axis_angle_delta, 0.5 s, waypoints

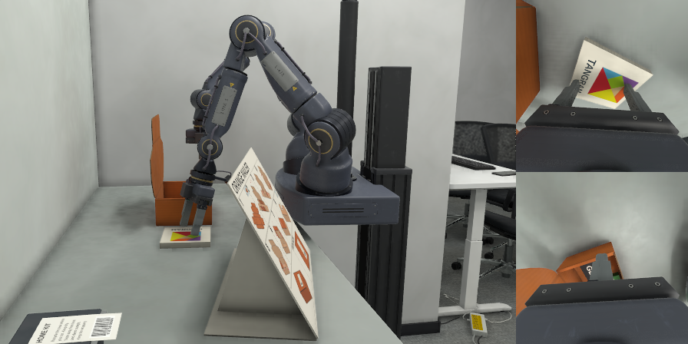R 416 -205 141, 0 0 -100, -97 23 0, 0. L 437 186 36, 26 11 -96, -39 92 0, 84. Base. Camera 341 1423 422, -7 -98 -19, -100 7 1

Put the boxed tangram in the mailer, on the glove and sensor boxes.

right position: 1.6 14.2 -1.0; rotation: 0.03 0.02 1.00 7.1; gripper: 0.0
left position: 0.2 3.4 0.9; rotation: 0.09 0.15 -0.99 39.8; gripper: 2.0
base: 0.0 0.0 0.0
